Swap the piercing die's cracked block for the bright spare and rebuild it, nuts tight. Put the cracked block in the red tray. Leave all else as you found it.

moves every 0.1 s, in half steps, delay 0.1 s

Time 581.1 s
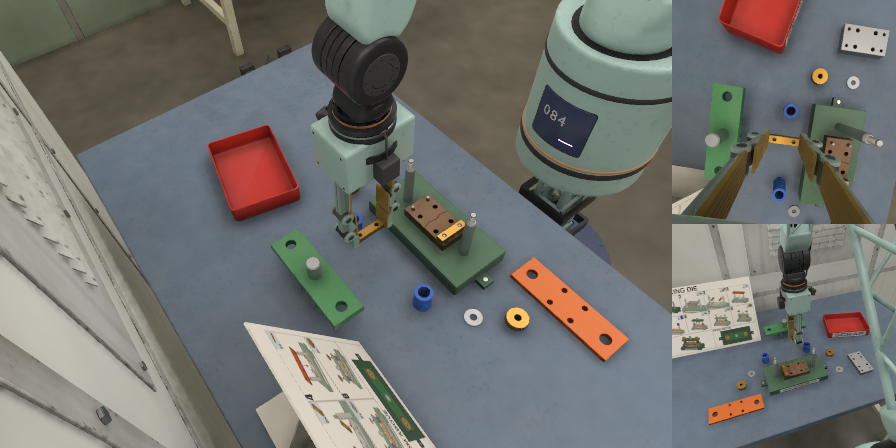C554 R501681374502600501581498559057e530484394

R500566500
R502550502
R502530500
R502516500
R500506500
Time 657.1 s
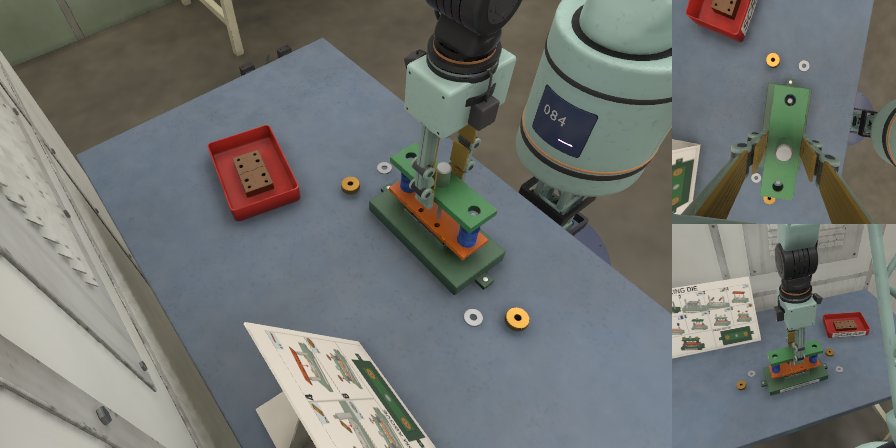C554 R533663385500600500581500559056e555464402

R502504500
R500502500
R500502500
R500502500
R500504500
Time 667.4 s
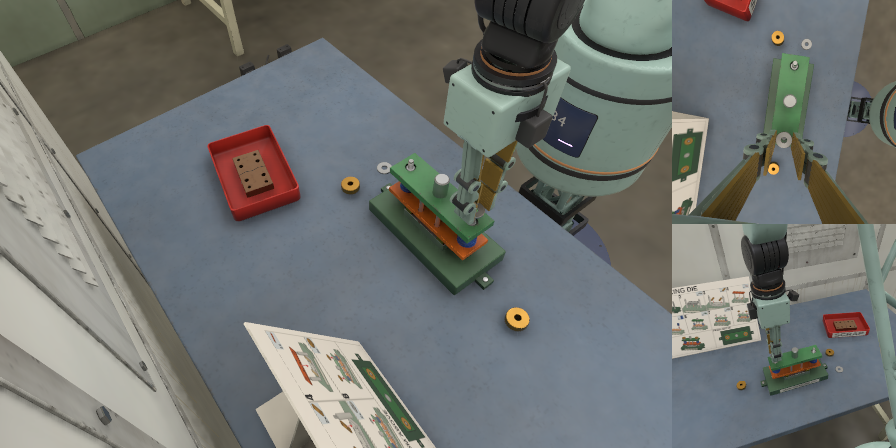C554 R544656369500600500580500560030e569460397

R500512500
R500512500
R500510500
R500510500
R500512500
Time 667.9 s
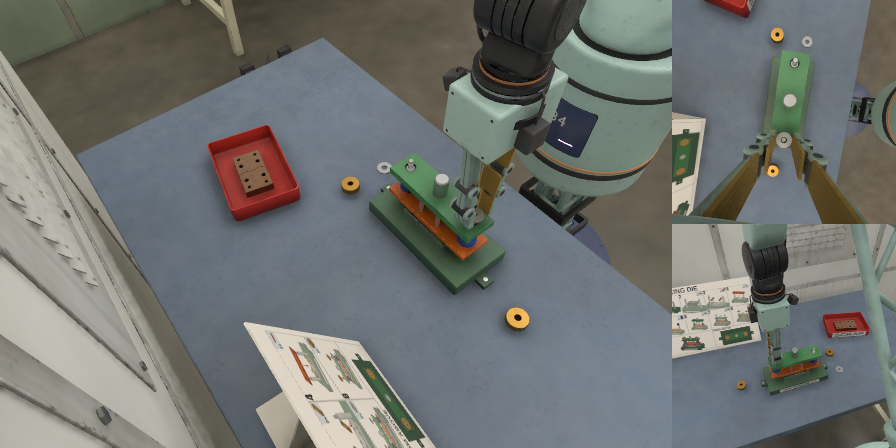C554 R544659369500600500580500560030e567462395

R500512500
R500512500
R500510500
R500510500
R500508500
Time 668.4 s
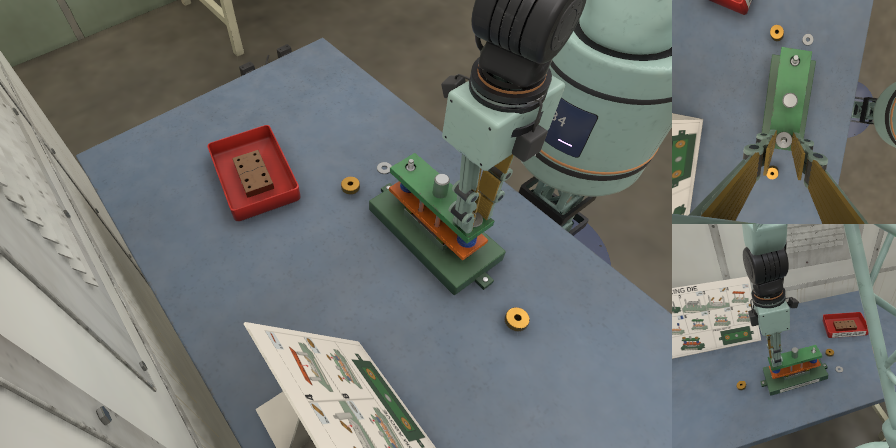C554 R544662369500600500580500560030e564464392

R500504500
hold
hold
R500500500
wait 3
R500500500500500500515
hold
hold
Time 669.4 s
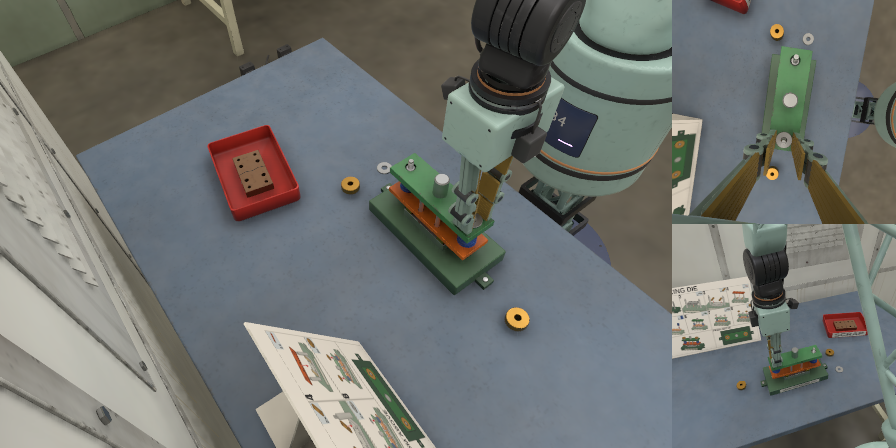C554 R544663369500600500580500560030e564464392

hold
hold
hold
R500498500
R500488500
R498470502
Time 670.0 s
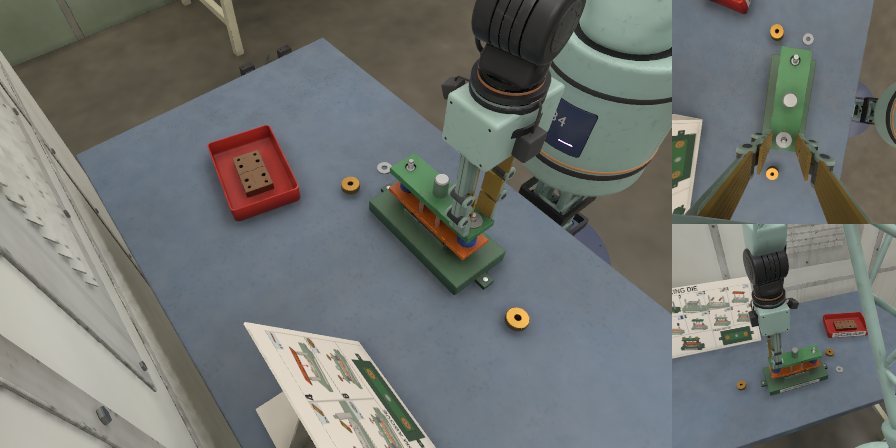C554 R544663369500600500580500560045e564464392

R491448513
R483438530
R468448556
R456470577
R449494592
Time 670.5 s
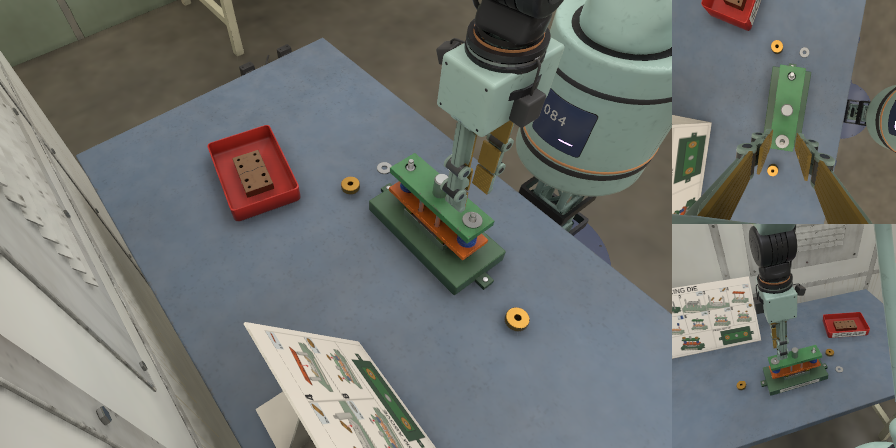C554 R541651375500600499580501560045e570456405

R448510594
R448520594
R446524596504502502500
R448526596
R448530594
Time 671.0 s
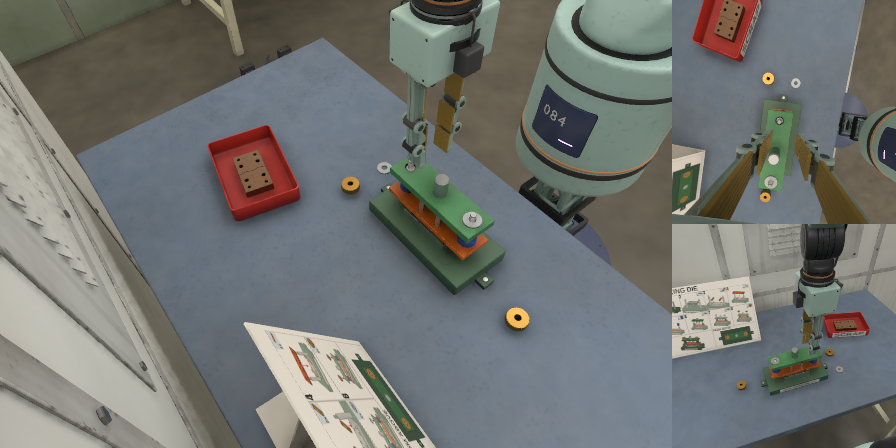C554 R527653399501600498580501559045e559456420

R449536592
R453548587
R458564579
R466580562
R480594538
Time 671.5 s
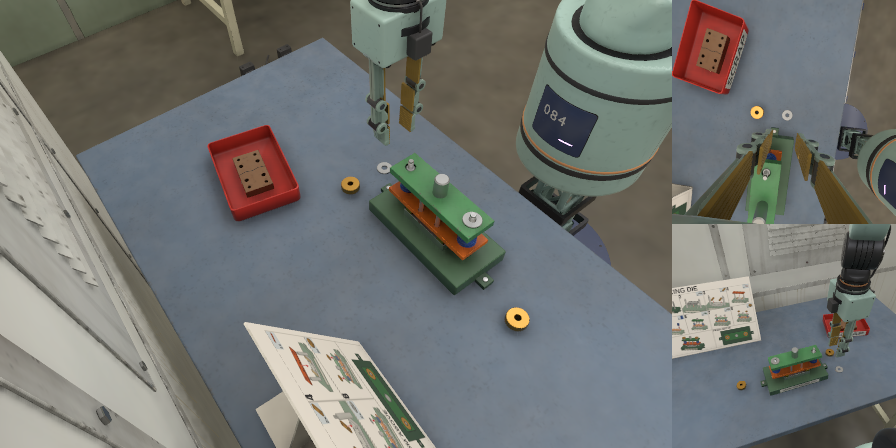C554 R515663421501600498582500558045e539464431

R494596517
R501588506
R504570504
R504548500
R500526498
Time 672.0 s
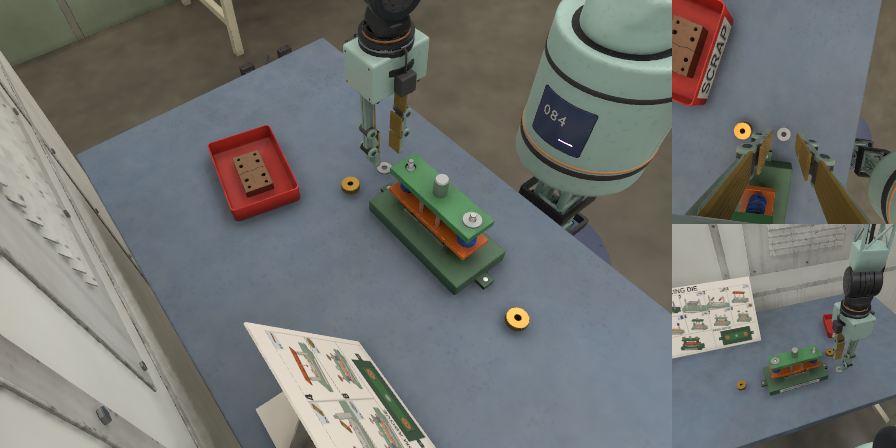C554 R512686426501600500581500559045e514484427

R500510500
hold
hold
R500508500
R500516500
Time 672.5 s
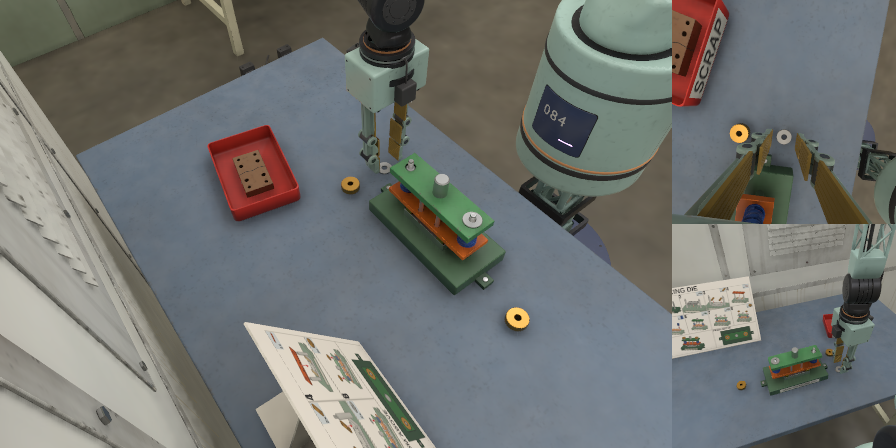C554 R512688426500600500581500559045e513486427

R500522500
R500522500
R500518500
R498512500
R500506500
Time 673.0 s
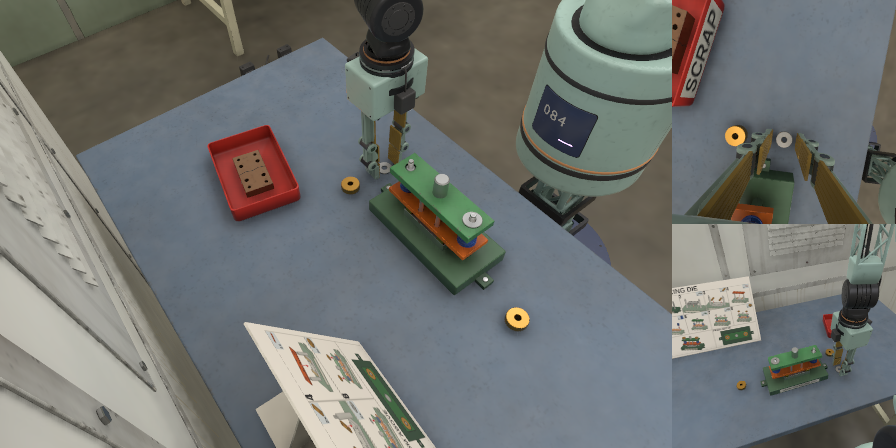C554 R512693426500600500581500559045e508490426

hold
hold
R500504500500500500490
R500504500500500500490
R500504500500500500490
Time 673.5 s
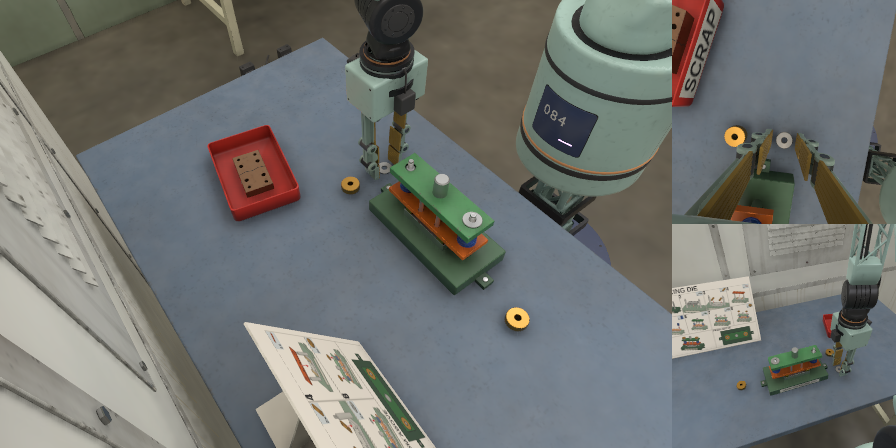C554 R512693426500600500581500559045e508491425

hold
R500504500500500500486
hold
hold
hold
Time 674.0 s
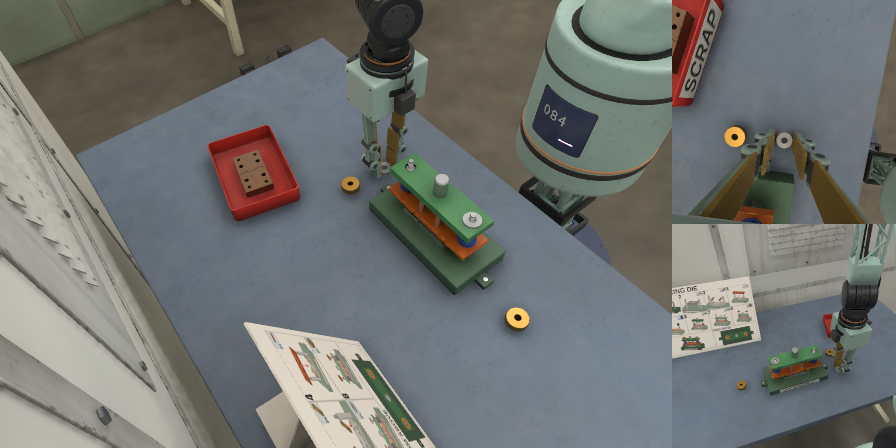C554 R512693426500600500581500559031e508491425

hold
hold
R500504500500500500490
hold
hold
R500492500
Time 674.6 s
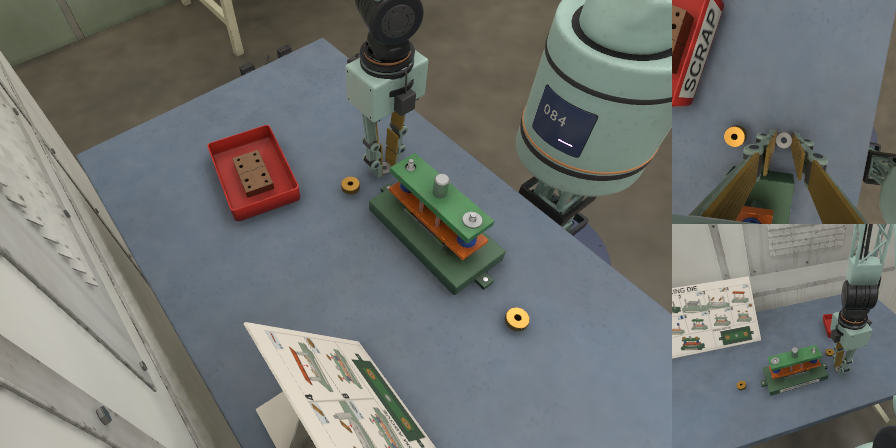C554 R512693426500600500581500559030e508491425

R500478500
R504454496
R503432490
R510416477
R515410466
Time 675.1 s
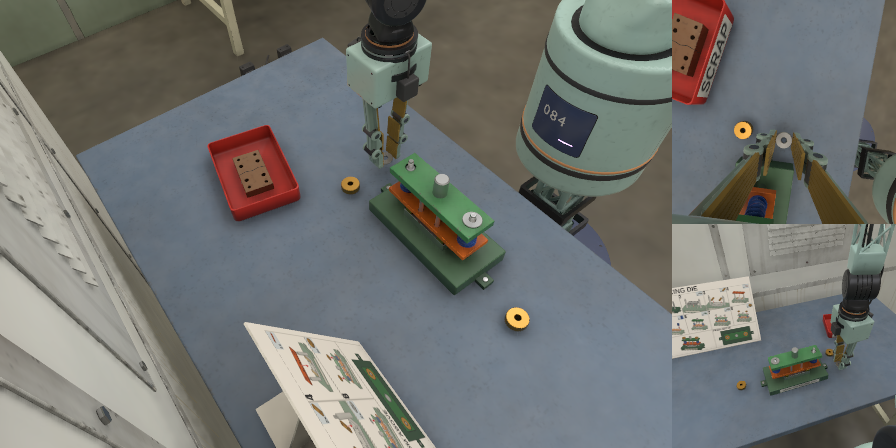C554 R513680424499600500581501559030e521478427

R517412454
R521416448
R522422439
R523428435
R524440437
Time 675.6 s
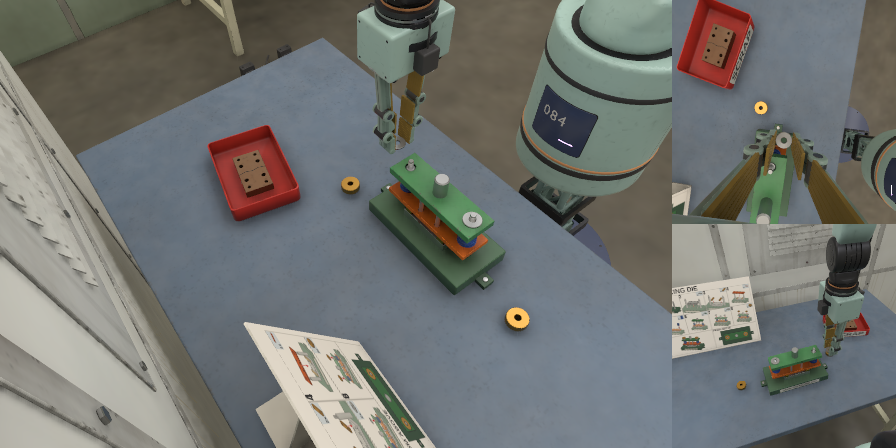C554 R518659411499600501581501559030e548461423

R522456441
R517480452
R512502465
R506518479
R503520492
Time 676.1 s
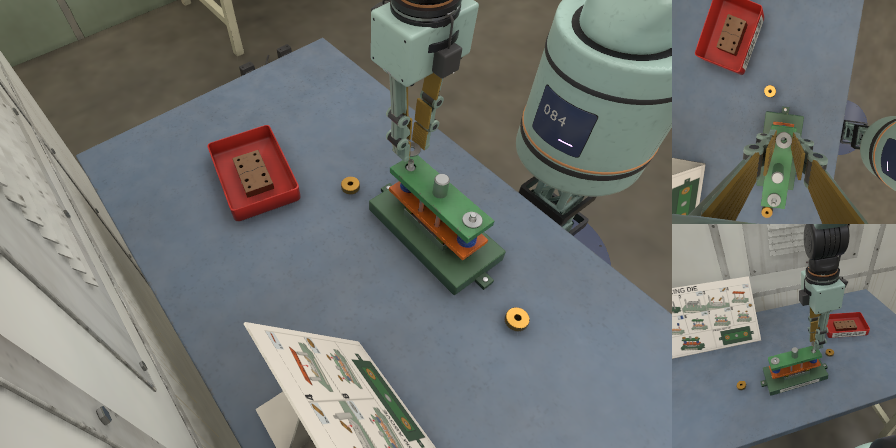C554 R522654400500600501581500559030e556458419

R500512498
R500504500
hold
hold
hold
R500504500
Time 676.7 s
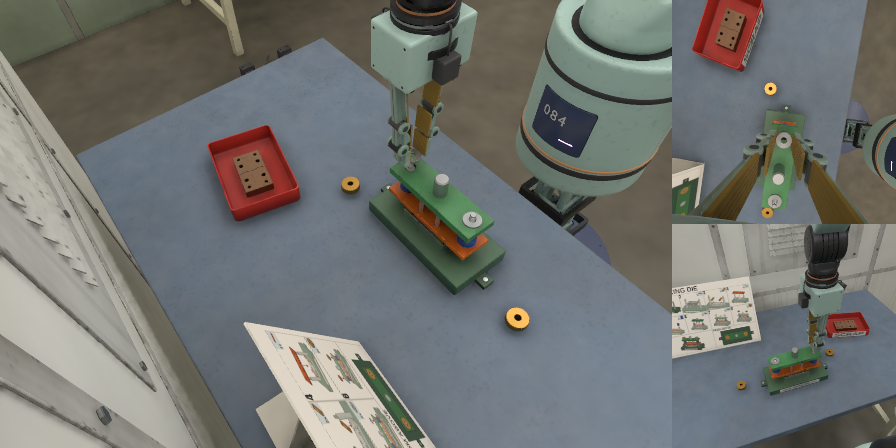C554 R522656400500600500581500559030e553459418

R500508500
R500512500
R500512500
R500510500
R500510500
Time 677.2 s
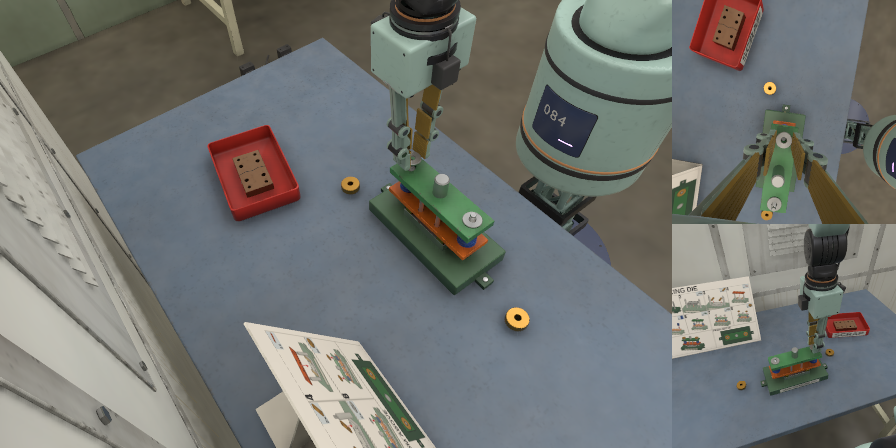C554 R522658400500600500581500559030e551461416

R500512500
R500512500
R500512500
R500510500
R500512500
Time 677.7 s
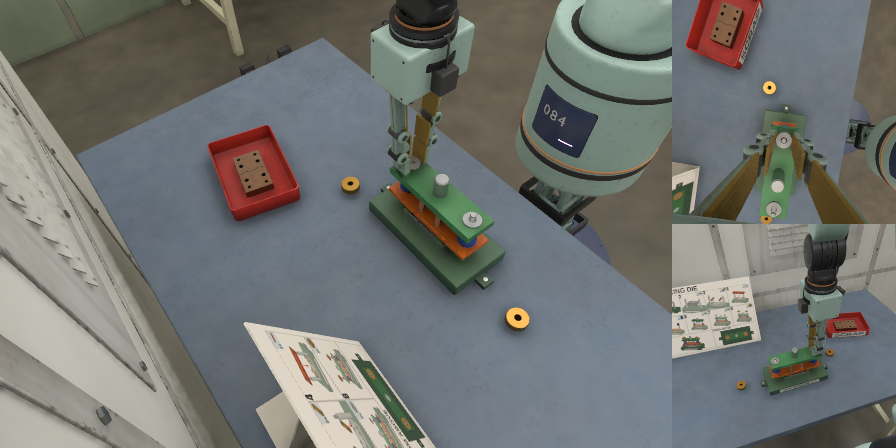C554 R522661400500600500581500559030e548463415

R500510500
R500506500
R500504500
hold
hold
R500500500
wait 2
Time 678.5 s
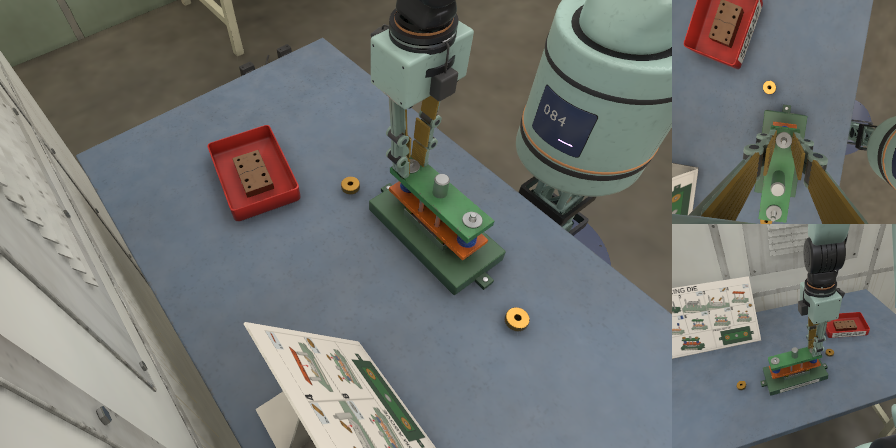C554 R522663400500600500581500559030e547464414

hold
hold
hold
hold
hold
R500500500500500500515
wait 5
R500498500
R500490500
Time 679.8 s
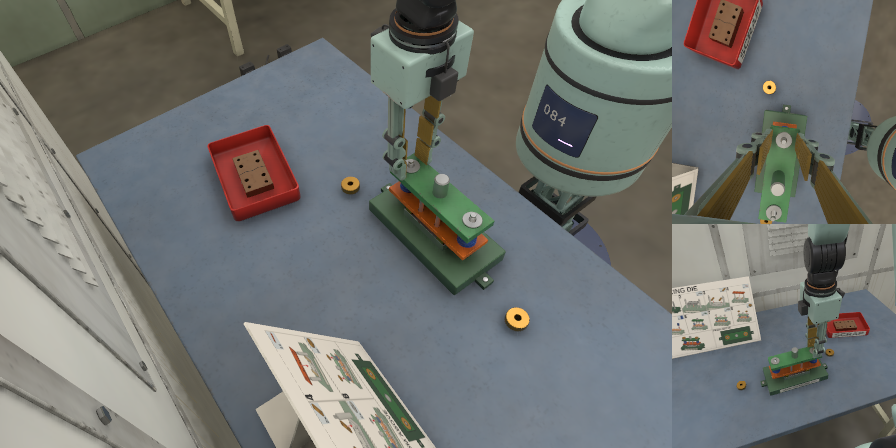C554 R522663400500600500581500559045e547464414

R502474498
R507450489500496500500
R516436476500492500506
R533446450500482500500
R547468429500474500500
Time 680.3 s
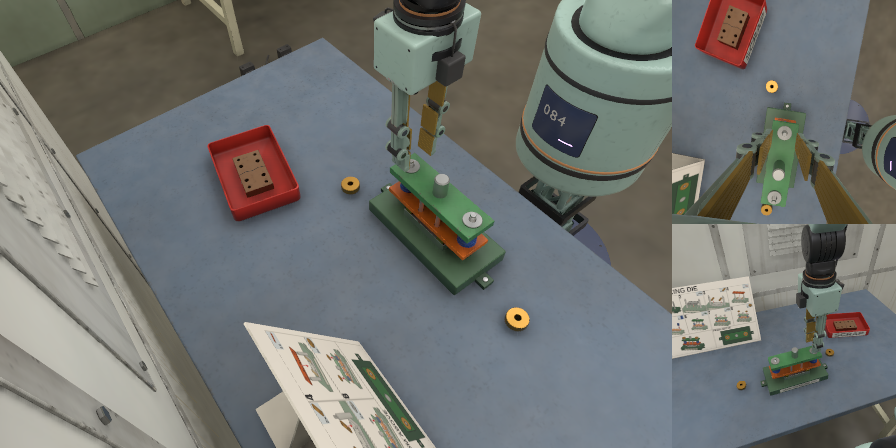C554 R523654397500600500579500561045e557458418

R557494412502470498500
R561510409500468498500
R563522407498468498500
R563526409498468496500
R565526407498468496500
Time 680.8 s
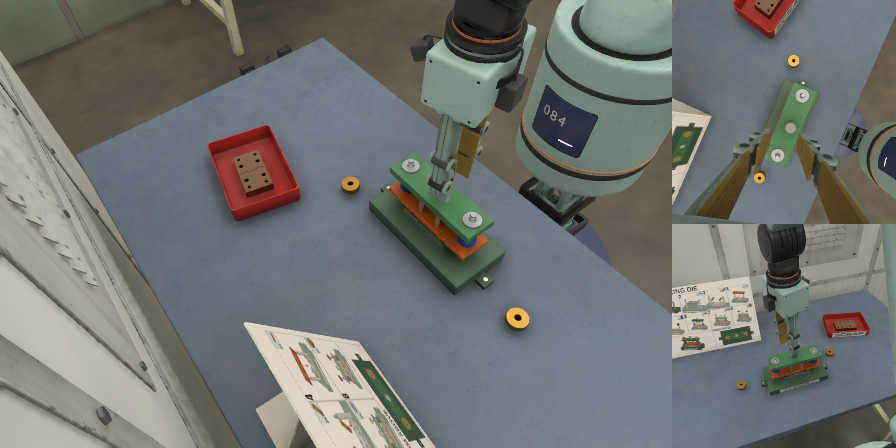C554 R539652374498600502559500581051e570458401

R562528405496468496500
R565528409496468496500
R561532411496468496500
R559544411496468496500
R554558420496472496500
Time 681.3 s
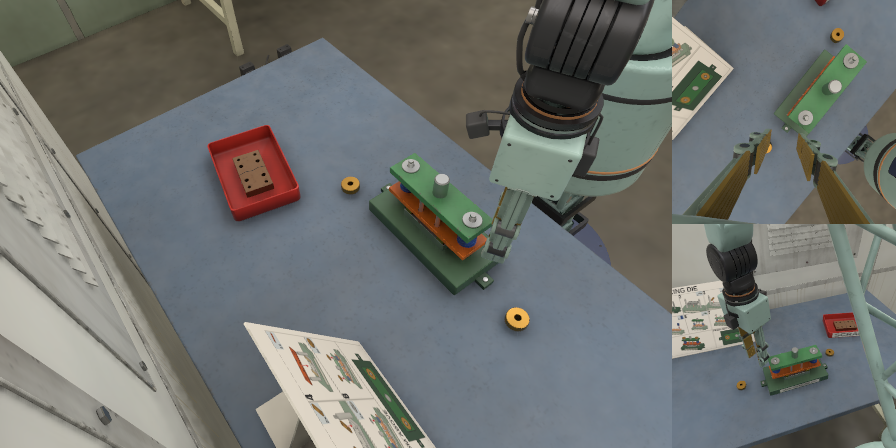C554 R552658353498600502537499593051e576463385

R544576437496478496500
R532588456496484496500
R518586476
R507572489496496496500
R504550500
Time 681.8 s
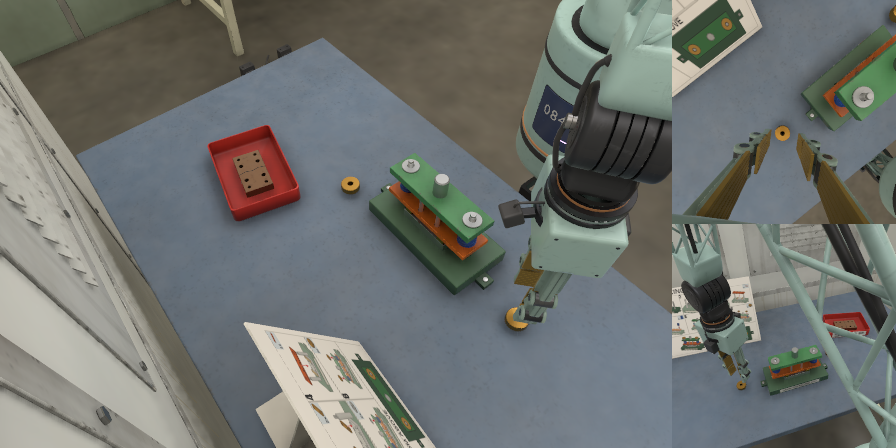C554 R562679339499600502520498598051e574480360

R502532500
R502516500
R500506500
hold
hold
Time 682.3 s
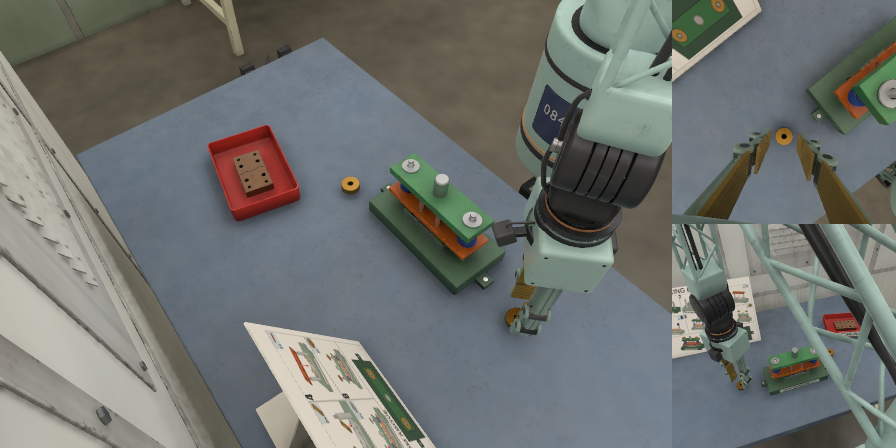C554 R562685339500600501519499598051e572484357

R498510500
R498520500
R498530500
R500532498
R500526500
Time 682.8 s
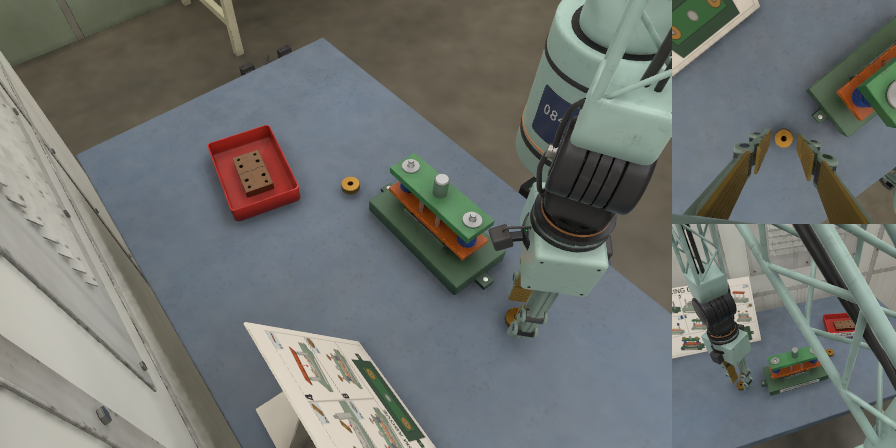C554 R562688339500600501519499598051e570487355

R500516500
R500504500
hold
hold
R500500500498500500472
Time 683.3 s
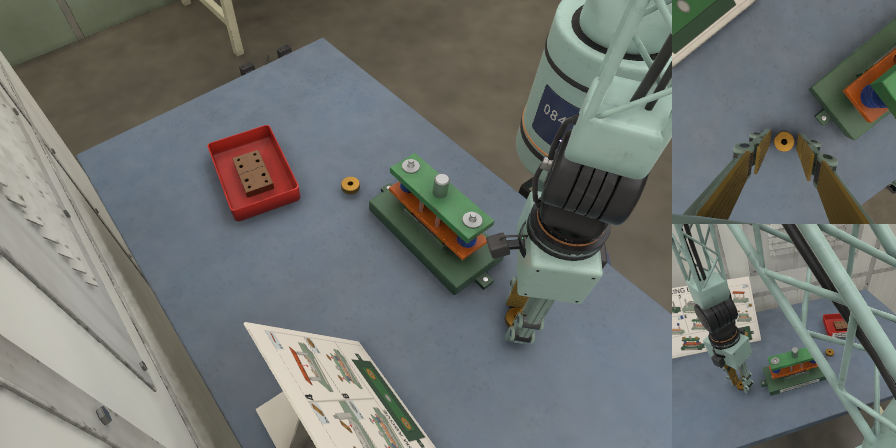C554 R562692339500600500519500598051e569490352

hold
hold
hold
hold
hold
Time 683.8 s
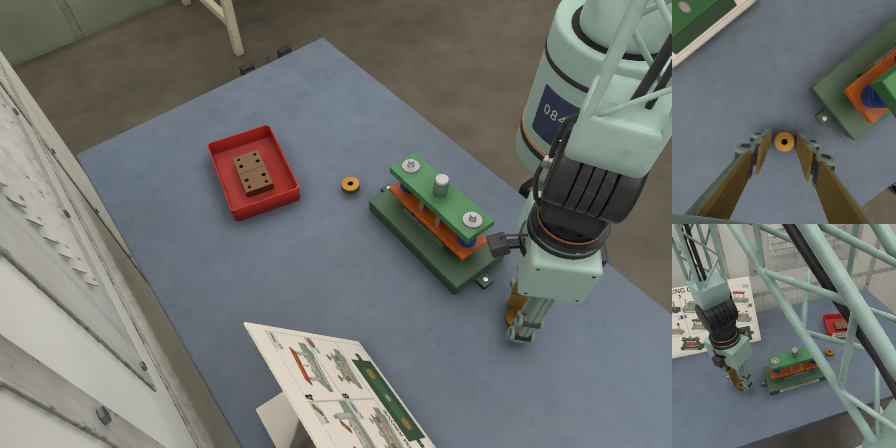C554 R562692338500600500519500598042e569490352

hold
hold
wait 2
R500488500
R500474502
R499448506500498500500
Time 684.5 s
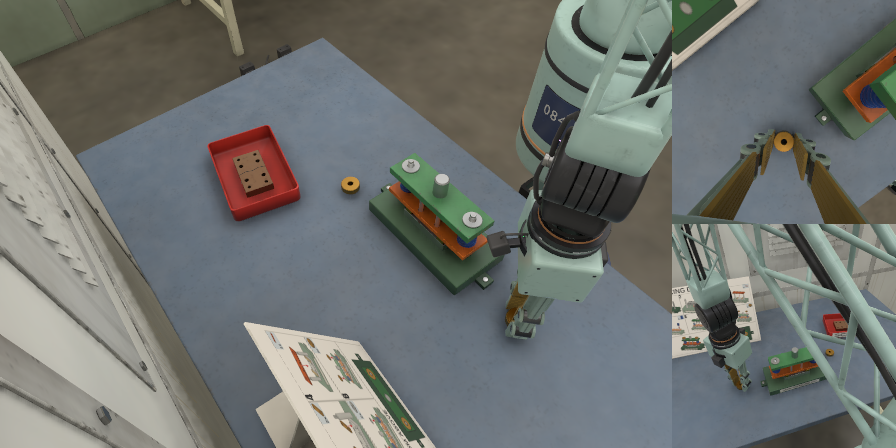C554 R562690339500600500519500598037e570488354

R493428511500492500500
R485414526502484500500
R478412537502476500500
R473420545502468500500
R469428552502464500500
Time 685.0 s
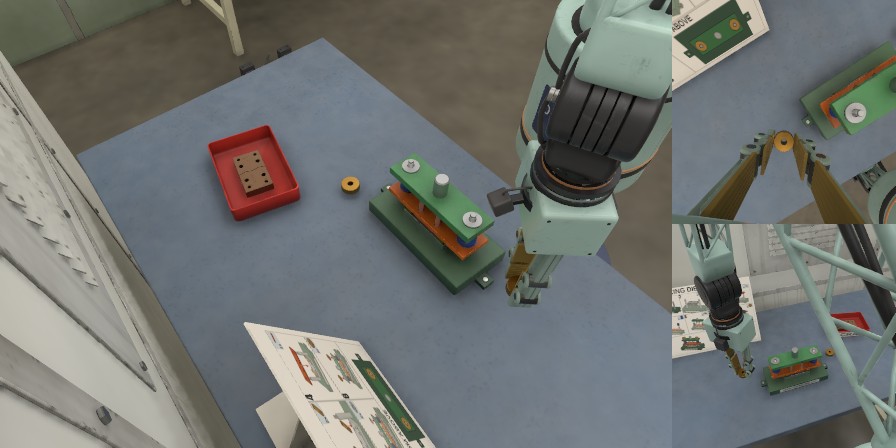C554 R558669346500600499502501600037e574471373

R467440554502464500500
R467446554504464500500
R467450554504464502500
R469454554504462502500
R469458552502464502500
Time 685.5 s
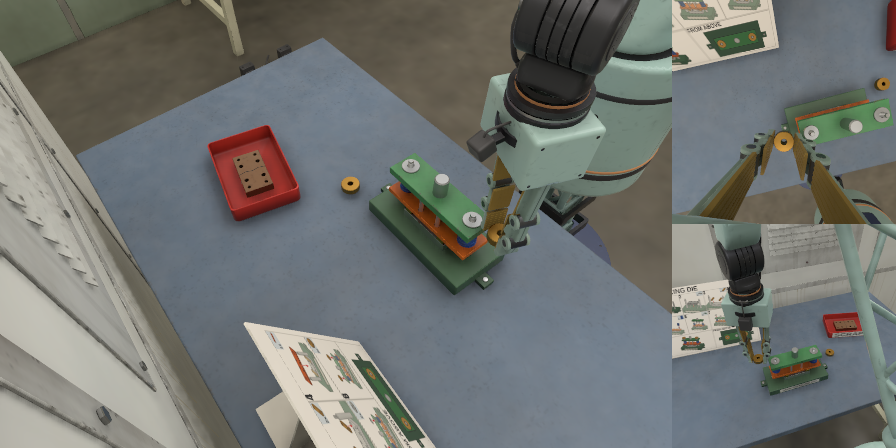C554 R550656358500600499473501596037e574461389

R469466550502466500500
R474488543504472500500
R481510532504478502500
R490524517504486502500
R495522507502494502500
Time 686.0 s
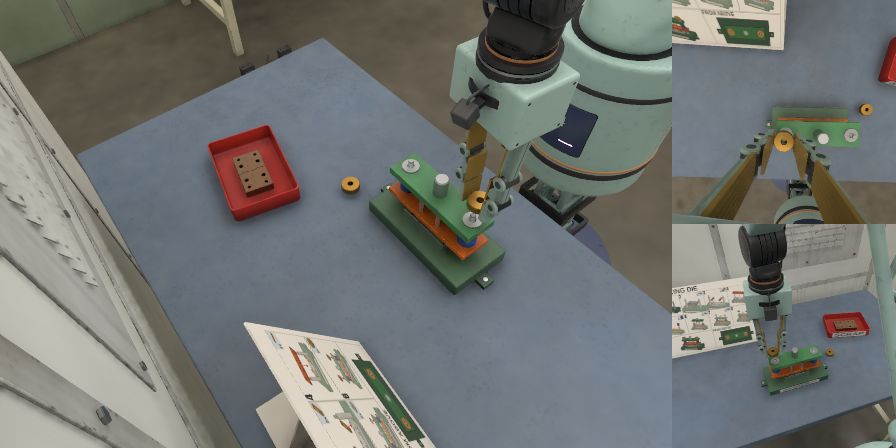C554 R544652369500600499450501586037e572457401

R498512500
R500504500
hold
hold
hold
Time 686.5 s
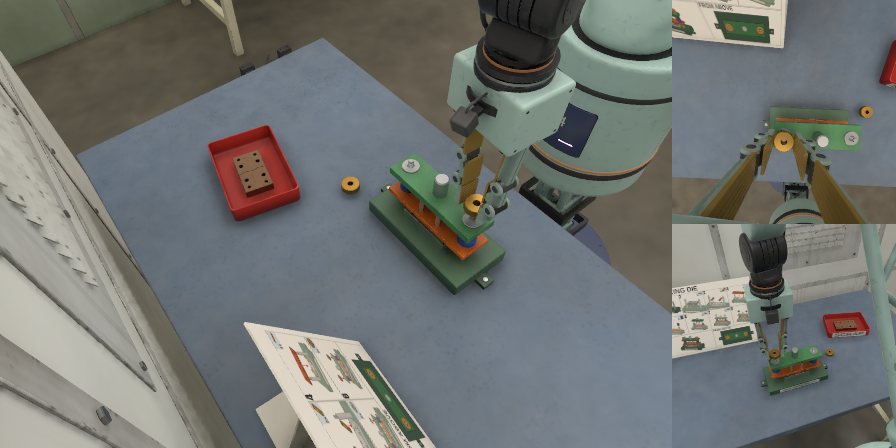C554 R544655369500600500448500586037e570459398

R500504500
R500508500
R500510500
R500510500
R500510500
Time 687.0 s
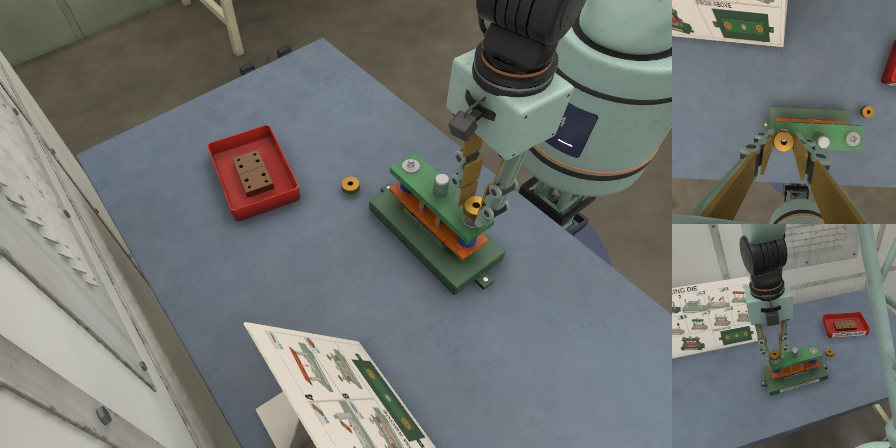C554 R544656369500600500448500586037e569460397

R500508500
R500508500
R500508500
R500510500
R500508500
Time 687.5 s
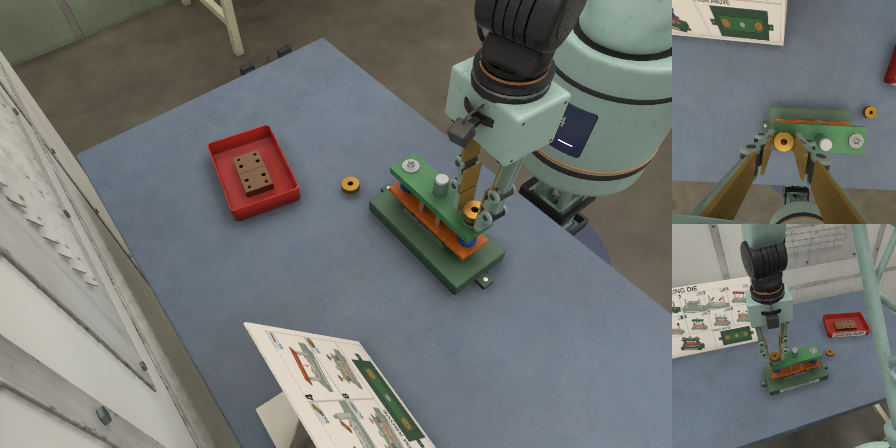C554 R544659369500600500449500586037e567461395

R500498500
hold
hold
hold
hold
hold
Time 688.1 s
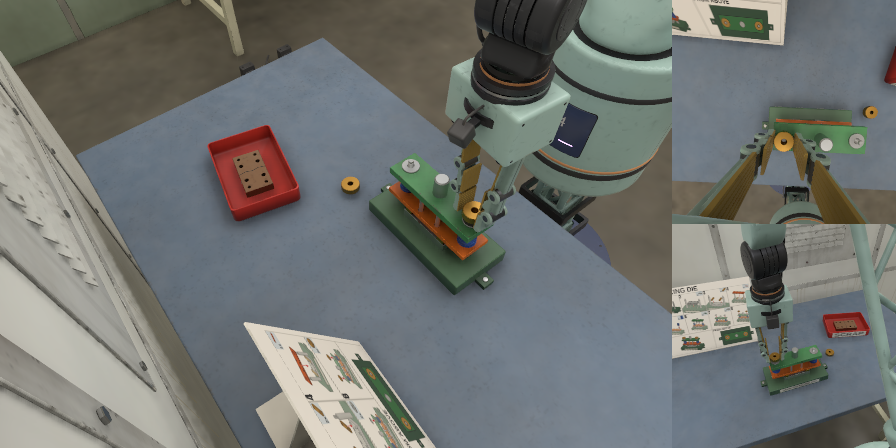C554 R544659369500600500448500586037e567462395

R500498500500516500500
R500498500500536500500
R500498500500558500500
R500500500500574500500
R500500500500582500500
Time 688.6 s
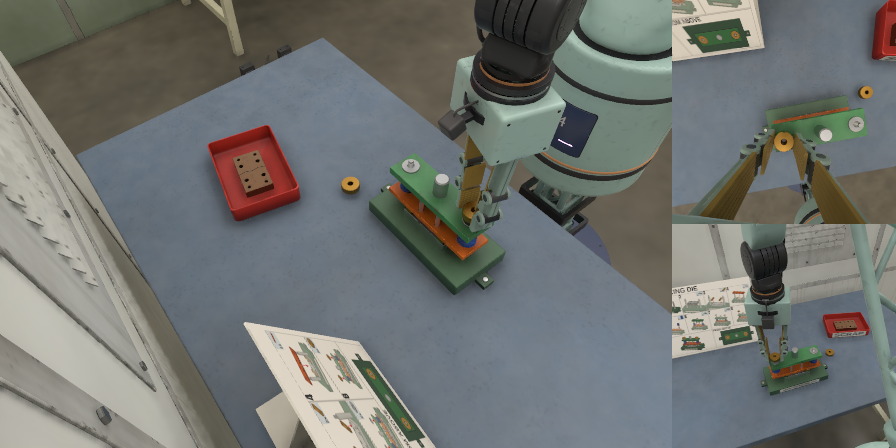C554 R544659369500600500484500599037e567462395

R500500500500584500500
R500500500500582500500
R500500500500584500500
R500500500500584500500
R500500498500584500500
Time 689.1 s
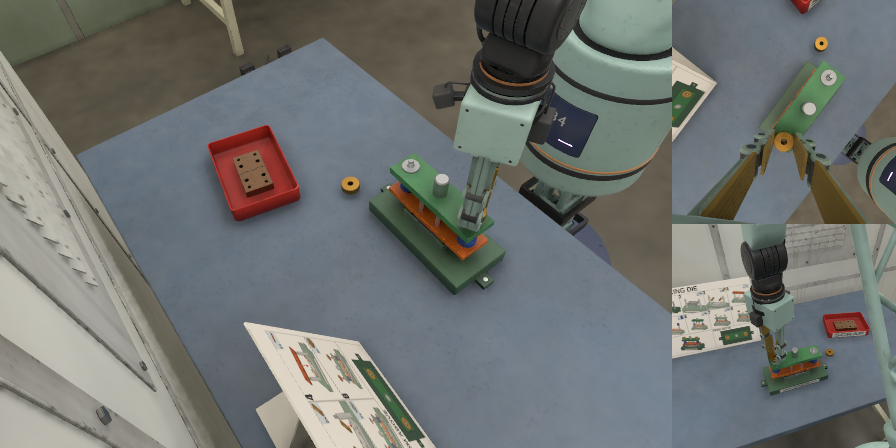C554 R544659369500600500550500587037e567462395

R500500498500584500500
R500500498500584500500
R500500498498584500500
R500500498500582500500
R500500498500582500500
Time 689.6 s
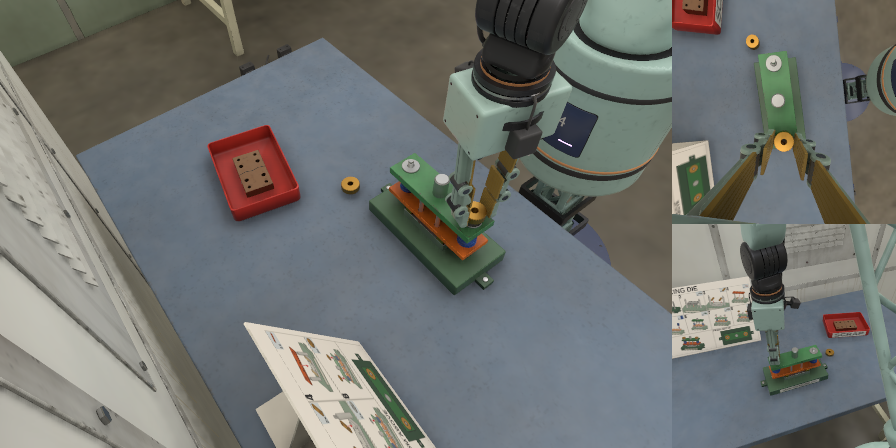C554 R544659369500600500596500528037e567462395

R500500498498584500500
R498500498498584500500
R498500498498584500500
R498500498502584500500
R498500498500584500500
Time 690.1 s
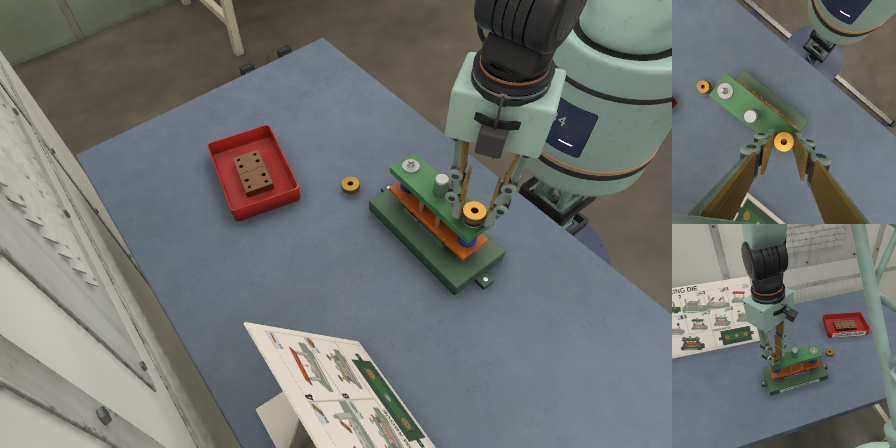C554 R544659369500600501585500448037e567462395

R498500498498584502500
R498500498498584502500
R498500498500584500500
R498500498500584500500
R498500498500584502500
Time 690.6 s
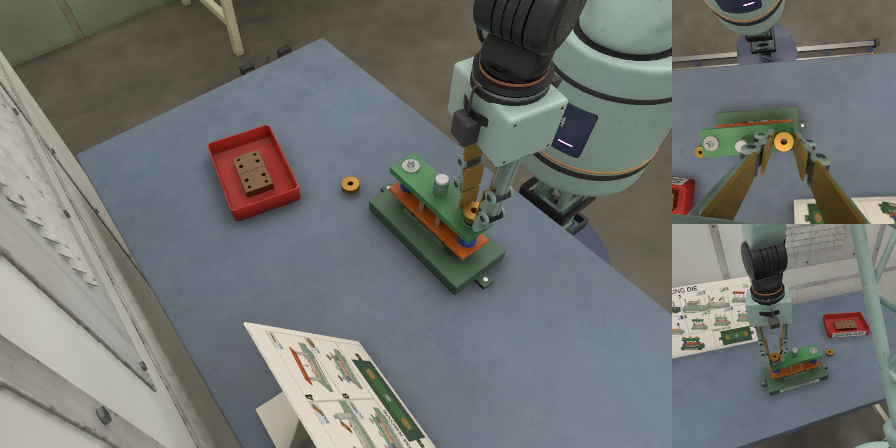C554 R544659369501600500526500403037e567462395

R498500498500584502500
R496500498500584498500
R496500500500584500500
R496502500500584502500
R498502500500584504500
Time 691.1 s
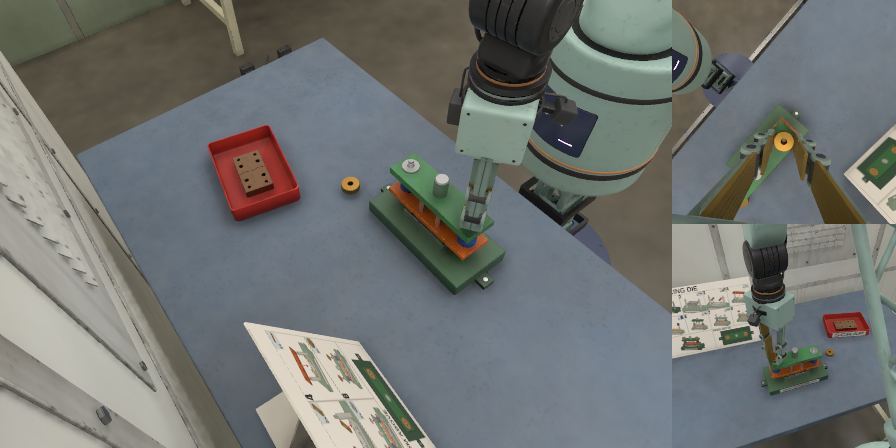C554 R544659369500600500452500413037e567462395

R498502500500582500500
R498502500498584498500
R498502500500584502500
R498502500504584504500
R498502500502584502500
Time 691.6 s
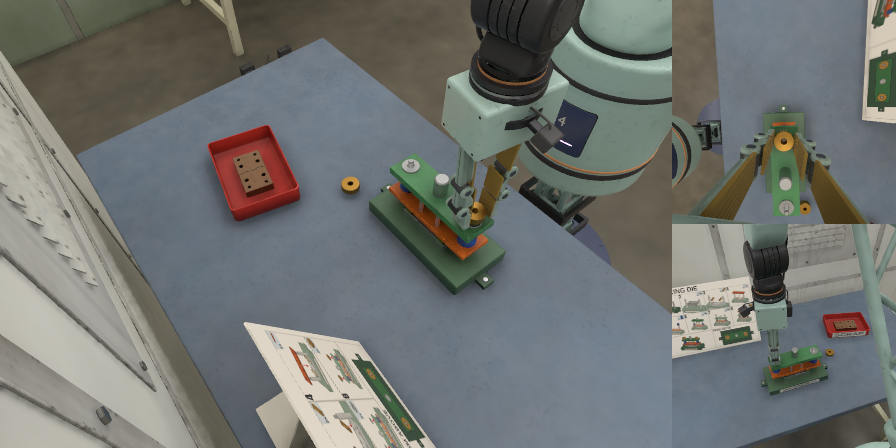C554 R544659369499600501405500469037e567462394

R498502500496584500500
R498502500496584500500
R498502500502584502500
R498502500504562500500
R500502500500530500500
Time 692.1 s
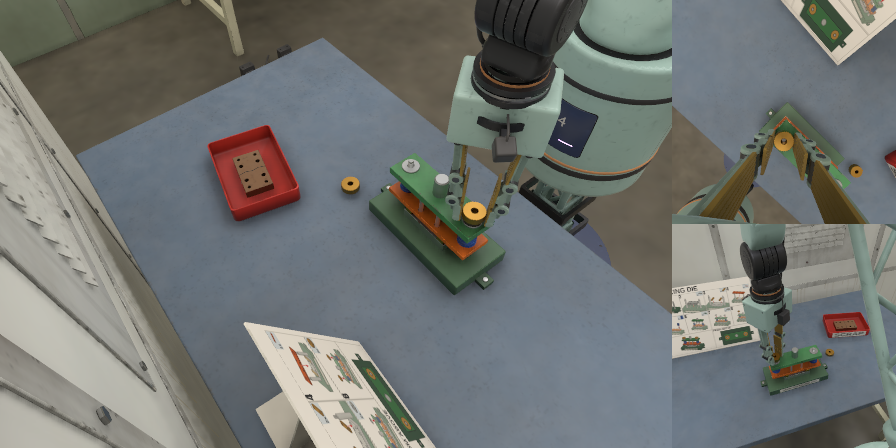C554 R544659369500600501407500536037e567462394

hold
hold
R500500500
hold
hold
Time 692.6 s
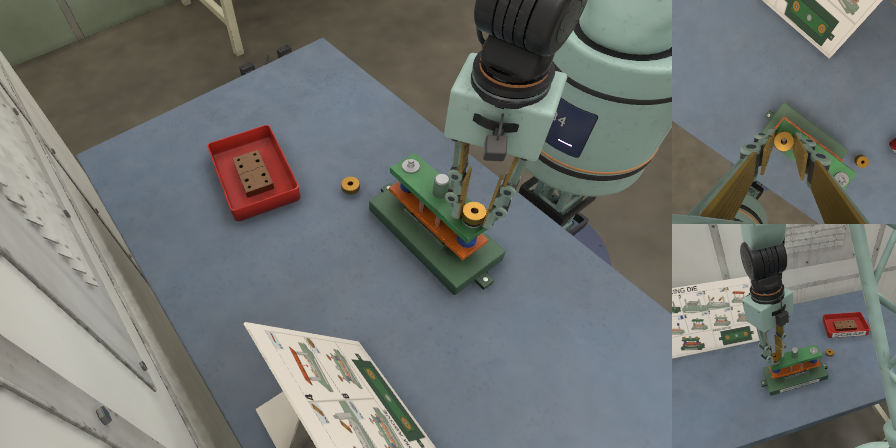C554 R544659369500600500409500542036e567462394

hold
hold
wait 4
R500500500500500500510
R500500500500500500509
hold
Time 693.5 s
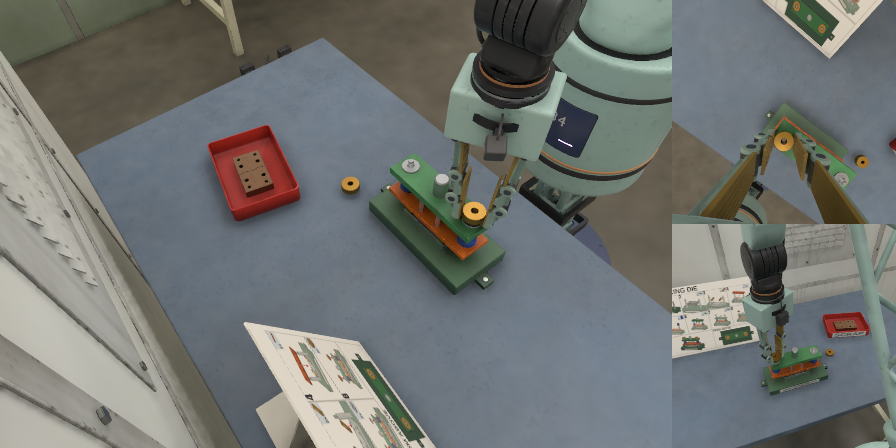C554 R544659369500600500409500542040e567462394

hold
R500500500500496500500
R500502500500480500500
R500502500500462500500
R500502500500440500500
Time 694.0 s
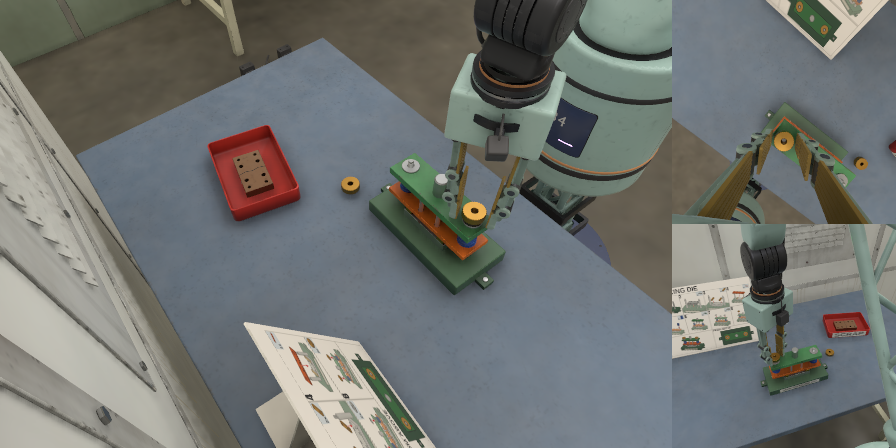C554 R544660369500600500406500533046e567462394

R502500500500424500500
R500500500500416500500
R500500500500414500500
R500500502500416500500
R500500500500416500500
